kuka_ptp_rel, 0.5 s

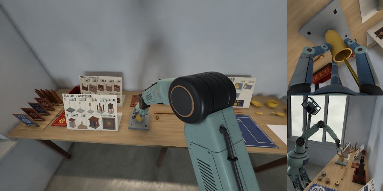R joints -25 33 98 -4 20 2, 541 266 940, 33 18 -93, 84 39 37, 48, tips 0 -21 147, 34 16 154, -33 17 153. Torso joints 291. Base. Head 3 41. Camera 56 214 1551, 75 4 -66, 5 -100 0

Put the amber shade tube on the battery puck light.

PTP_REL {A1 0.07, A2 1.20, A3 0.12, A4 -0.16, A5 -1.32, A6 0.12}
GRIP(33.2)
